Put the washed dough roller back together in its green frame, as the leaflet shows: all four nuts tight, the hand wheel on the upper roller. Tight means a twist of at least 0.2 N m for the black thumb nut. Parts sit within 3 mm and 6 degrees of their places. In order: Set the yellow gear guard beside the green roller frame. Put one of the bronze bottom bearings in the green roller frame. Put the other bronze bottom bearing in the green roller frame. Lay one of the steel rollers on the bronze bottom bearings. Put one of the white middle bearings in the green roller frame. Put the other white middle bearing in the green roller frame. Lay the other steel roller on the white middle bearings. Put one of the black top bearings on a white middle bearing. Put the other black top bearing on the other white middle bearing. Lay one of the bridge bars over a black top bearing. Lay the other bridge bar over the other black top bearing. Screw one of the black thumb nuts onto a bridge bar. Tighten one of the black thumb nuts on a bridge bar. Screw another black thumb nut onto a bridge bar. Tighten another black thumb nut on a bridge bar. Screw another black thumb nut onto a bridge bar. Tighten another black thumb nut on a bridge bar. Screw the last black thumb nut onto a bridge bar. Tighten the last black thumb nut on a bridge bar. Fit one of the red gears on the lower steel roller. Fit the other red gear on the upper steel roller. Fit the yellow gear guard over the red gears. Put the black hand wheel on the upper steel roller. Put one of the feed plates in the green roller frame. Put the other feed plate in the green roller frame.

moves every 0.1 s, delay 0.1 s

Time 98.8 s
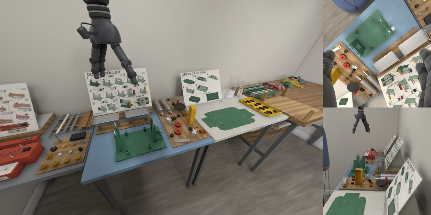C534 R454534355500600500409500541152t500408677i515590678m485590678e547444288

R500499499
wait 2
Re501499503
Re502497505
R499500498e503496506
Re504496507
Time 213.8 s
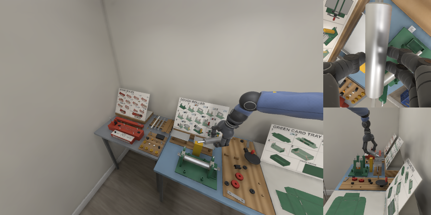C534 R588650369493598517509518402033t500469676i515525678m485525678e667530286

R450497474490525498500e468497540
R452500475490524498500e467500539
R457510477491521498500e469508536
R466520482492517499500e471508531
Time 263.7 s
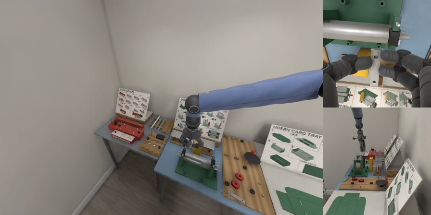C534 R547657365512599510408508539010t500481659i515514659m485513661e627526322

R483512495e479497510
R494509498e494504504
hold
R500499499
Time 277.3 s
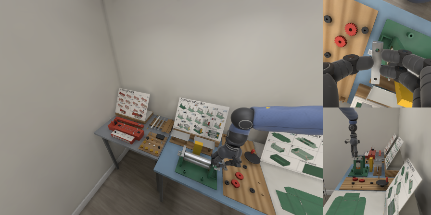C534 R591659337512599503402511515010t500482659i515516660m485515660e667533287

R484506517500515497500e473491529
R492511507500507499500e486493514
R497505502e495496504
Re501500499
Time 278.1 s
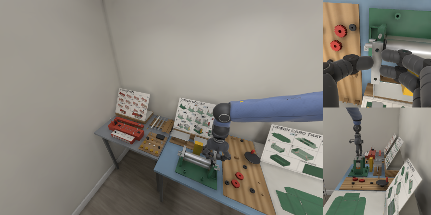C534 R584661346516599500409515540010t500482659i515516660m485515660e656529300

R500499499502499506500t500508495i500497500
R500498499502499505500
R499498500
hold
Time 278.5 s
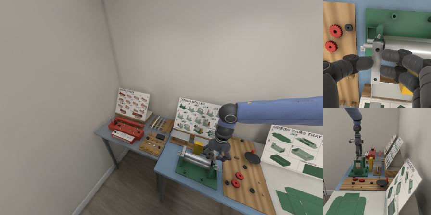C534 R584661346508600503408507539010t500483659i515516661m485515660e661531294

hold
R499498500499500502500
R500497500499500505500
R500498500499500505500
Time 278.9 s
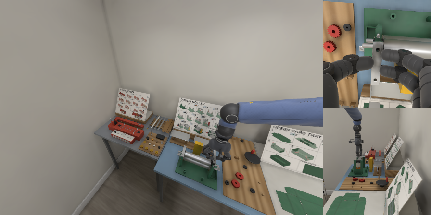C534 R585661346507600502408506539010t500483659i515516661m485515660e662532294

R500498499498500504500
hold
R498498500500500501500
hold
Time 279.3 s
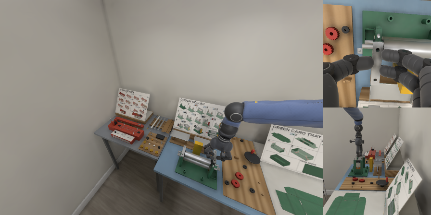C534 R584661346501600500408501539010t500483659i515516661m485515660e664533291

hold
hold
hold
R499499499
hold
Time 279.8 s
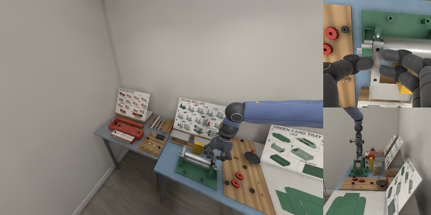C534 R585661346501600500408501539010t500483659i515516662m485515660e665533290

hold
hold
R497500494
R495501490500499501500
R494501488499499502500
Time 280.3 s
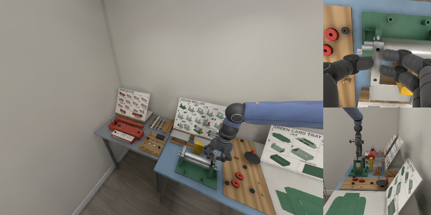C534 R584662344500600500408500538010t500483659i515516662m485515660e666534289

R495501490499499502500
R496503494
R497504498500500501500
R498504500
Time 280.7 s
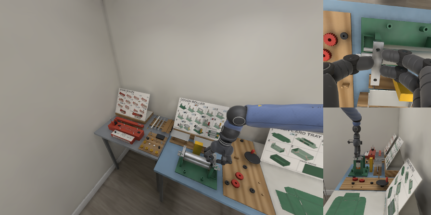C534 R583663342498600499407499538010t500483659i515516662m485515660e667536288

R499504500e501502499
Ri500496498
hold
hold
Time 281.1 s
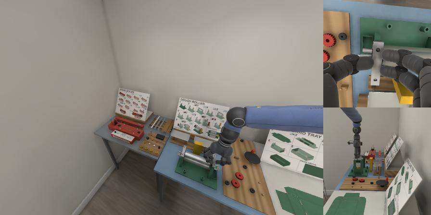C534 R583665342498600499407498538010t500483659i515516662m485516660e667536288

R499503499
R499508499
R499509500
R498507500
hold
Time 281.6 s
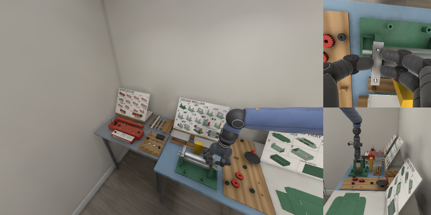C534 R583668342498600499407498538010t500483659i515516662m485516660e667538289

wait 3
Rt500504498i500498499m500496498
Rt500501500i500499500m500499500
Rt500498500i500502500m500502500
Rt500497500i500503500m500503500
Rt500495500i500505500m500505500
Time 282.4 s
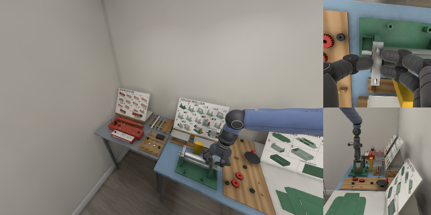C534 R583669342498600499407498538012t500482659i515516661m485516660e667539289

Rt500495500i500506500m500505500
Ri500504499
R499499499
hold
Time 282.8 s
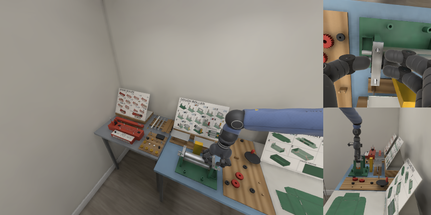C534 R583669342498600499407498538023t500477659i515522661m485522660e667539289

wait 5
R498494500
R498486500
R499481500
R499481499
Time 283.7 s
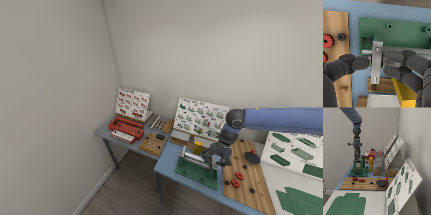C534 R583665342498600499407498538023t500476659i515522660m485522660e667537288

R499486499
R499493500
hold
hold
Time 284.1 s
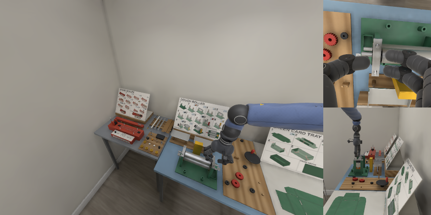C534 R583661342498600499407498538023t500476659i515522660m485522660e668535287

hold
R498498499t500497503i500502502m500503503
Rt500487512i500517513m500517513
Rt500460521i500541520m500542520
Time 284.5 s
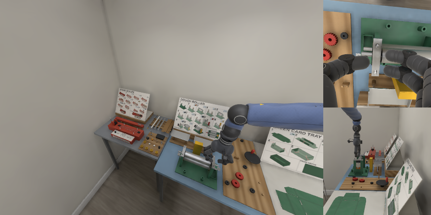C534 R583661342498600499407498538027t500474661i515524662m485524662e667535287

Rt500444515i500555514m500555514
Rt500454505i500547503m500547503
Rt500475498i500527498m500527498
Rt500487497i500512498m500512498
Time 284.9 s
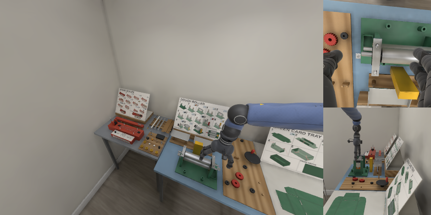C534 R583661342498600499407498538149t500415679i515586679m485586679e667535287

hold
Rt500495499
R500497499500498500500t500508500i500492500m500492500
R501492498500495500500t500512500i500488500m500488500e502493495
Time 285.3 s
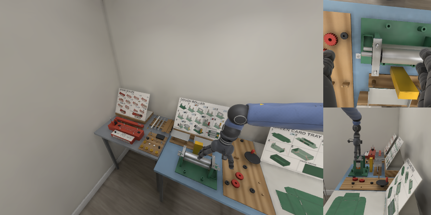C534 R583661342498600499407498537152t500408677i515590678m485590678e667535287

R502489497501492500500t500510499i500489499m500489499
R503489497501490500500t500508499i500490499m500490499
R504491497500488500500t500507500i500489500m500489500
R505494497500486499500t500507500i500488500m500488500
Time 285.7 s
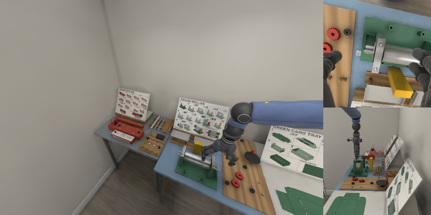C534 R585657341497600500403498525128t500423677i515574678m485574678e668531285

R506497496500484499500t500506500i500488500m500488500
R507497495500482500500t500507500i500488500m500488500
R507497495500482500500t500507500i500488500m500488500e505496491
R507498495500482500500t500508499i500488500m500488500e504495492
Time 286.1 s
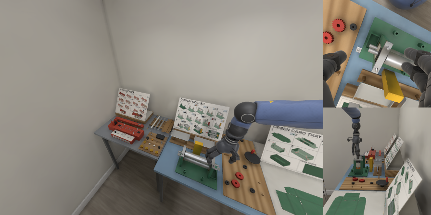C534 R588656339498600499400498497102t500432677i515557678m485557678e670529281

R506499495500482500500t500509500i500488500m500488500
R507499495500482500500t500510500i500488500m500488500
R507499495501483500500t500510500i500488500m500488500
R507499495501483499500t500510500i500488500m500488500
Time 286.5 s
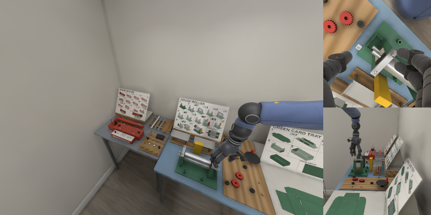C534 R591656337498600499404498473079t500443677i515544678m485544678e671528279

R507499495500482499500t500510500i500488500m500488500
R507499495500482500500t500512500i500488500m500488500e503496492
R507499495501482500500t500512500i500495500m500495500e504496490
R506498495501482500500t500512500i500495500m500495500
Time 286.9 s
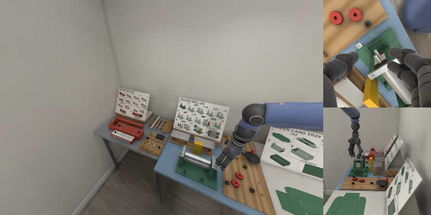C534 R595656335499600499414498449051t500456677i515530678m485530678e673526276

R506499495500482500500t500512500
R507499496500483499500t500501500
R507500496501483499500t500504499i500495499m500495499
R506500495501482500500t500502500i500499500m500499500
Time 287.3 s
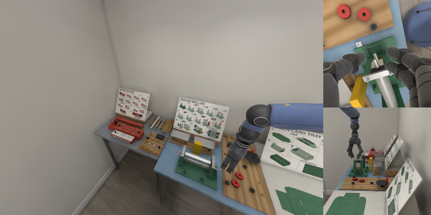C534 R599656333499600499434499425037t500466677i515526678m485526678e675525272

R506500495500482500500t500507499i500497499m500497499
R507501495500483500500t500503500i500502500m500502500e503499493
R507503495501482500500t500502500
R507504495501482500500
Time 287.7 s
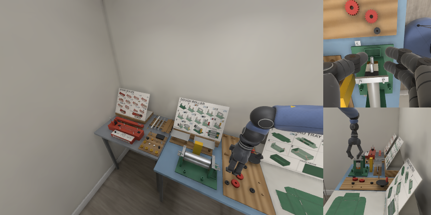C534 R602657332499600499453499412031t500471676i515525678m485525678e676525270

R507505494500483499500t500501500
R507506495500483499500
R506509496501483500500
R505513496501485500500e504507495
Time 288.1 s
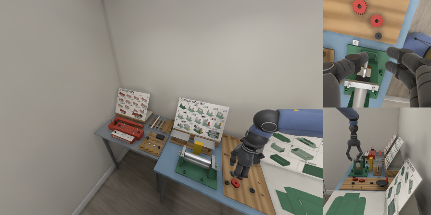C534 R606660330500600499478499402032t500472676i515526678m485526678e678526267

R504516496501487500500
R503519497501489500500
R503522497500492499500
R501523498500495499500e507529498
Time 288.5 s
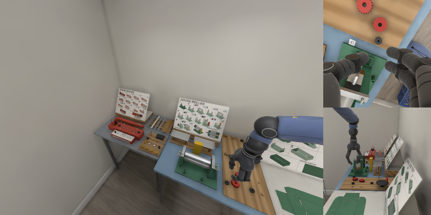C534 R608669329500600500497500400032t500472676i515526678m485526678e679530266

R499523499e509534495
R499523498e505526499
R499519500
R498517500
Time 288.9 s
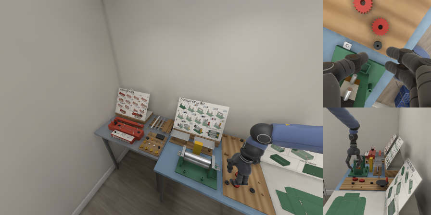C534 R608680328500600500500500400032t500472676i515526678m485526678e680543268

R498514499
R499512499
R499509499
hold
